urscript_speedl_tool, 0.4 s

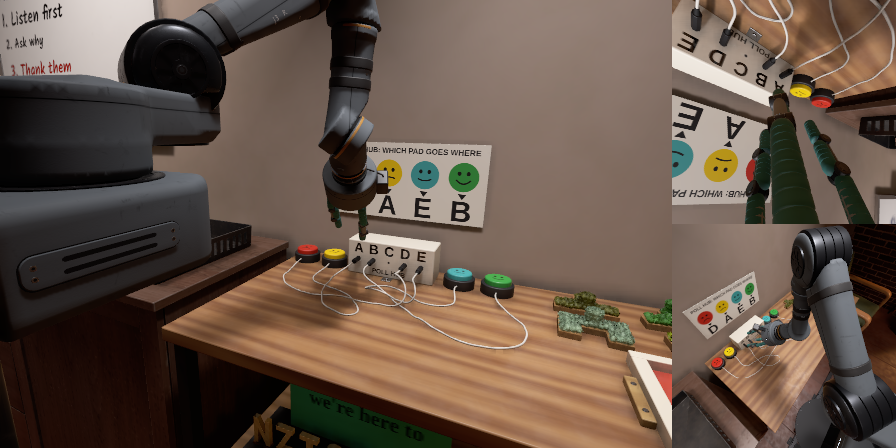R 45 201 842, 10 66 75, -53 67 -52, 58. Base. Camera 356, 0 24 97, 100 -2 0

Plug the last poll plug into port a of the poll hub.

speedl(in_tool([-0.001, -0.003, -0.005, 0.00, 0.00, 0.00]), a=5)
rq_move(140)
set_base([0.000, 0.000, 0.000])
